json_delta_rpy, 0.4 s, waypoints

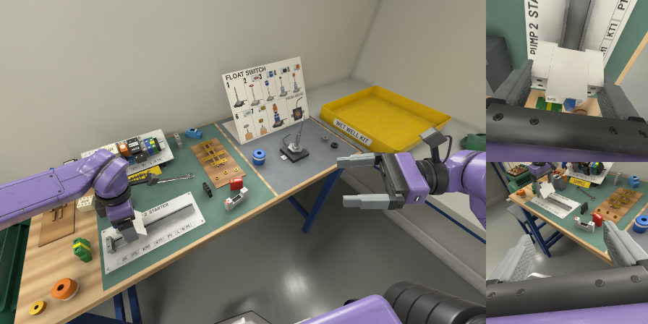R 318 -308 257, 44 83 -33, 89 -46 3, 94. L 460 216 73, -4 15 -99, -97 -25 0, 84. Base. Camera 128 -22 587, 67 -19 -72, -28 -96 0

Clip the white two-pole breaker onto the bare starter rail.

{"right": {"position": {"x": -0.3, "y": -0.2, "z": 0.0}}, "left": {"position": {"x": -8.8, "y": 30.9, "z": -2.1}, "rotation": {"roll": 24.2, "pitch": 6.0, "yaw": 1.3}, "grip": 0.78}, "base": {"forward": 0.1, "left": 0.0, "turn_left": 0.0}}
